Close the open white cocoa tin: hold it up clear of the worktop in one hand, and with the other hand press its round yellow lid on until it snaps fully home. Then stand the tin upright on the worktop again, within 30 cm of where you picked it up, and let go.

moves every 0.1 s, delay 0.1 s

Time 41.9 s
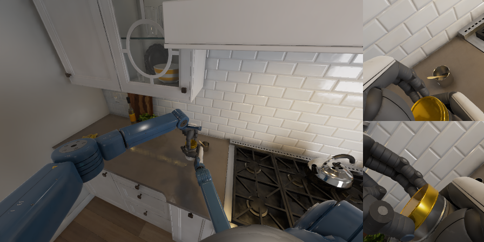C533 R508667425425509566566499575020t521539675i529589677m506571674r482580672l461623655e559675255 L520650417504600494460496409077t521484676i533386678m508385678r485439579l469440572e421580318

L499503497505500501500
L500502498504500501500
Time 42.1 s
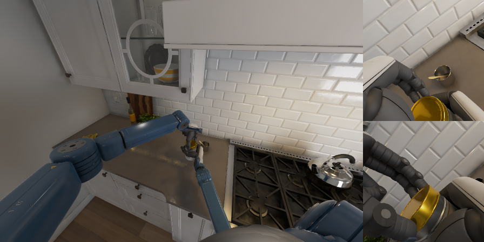C533 R508667425425509566566499575020t521539675i529589677m506571674r482580672l461623655e559675255 L520651416503600498460499408077t521484676i533386678m508385678r485439579l469440572e420580317

L500502499
L499501499
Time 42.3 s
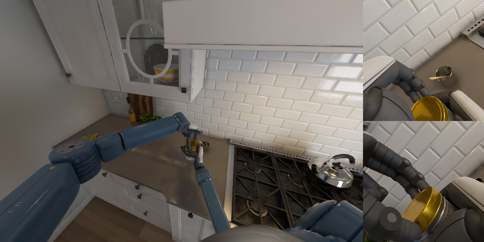C533 R508667425425509566566499575020t521539675i529589677m506571674r482580672l461623655e559675255 L520652417502600501460501408077t521484676i533386678m508385678r485439579l469440572e419581317

L499501499
hold
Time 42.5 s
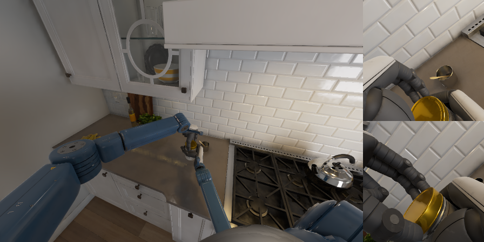C533 R508667425425509566566500575020t521539675i529589677m506571674r482580672l461623655e559675255 L520652417502600501460502408077t522484676i533386678m508385678r485439579l469440572e419581317

hold
hold
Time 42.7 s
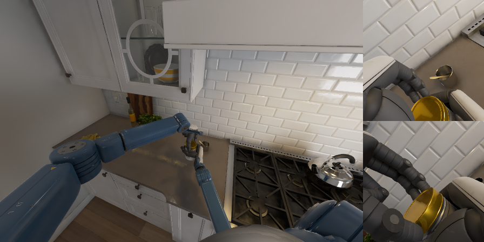C533 R508667425425508566566499575020t521539675i529589677m506571674r482580672l461623655e559675255 L520653417502600501460501408077t522484676i533386678m508385678r485439579l469440572e420581317

L499503498501500500500
L499507499e504504500
Rt503519497i500491498m500498499r501494498 L499510499e504503500
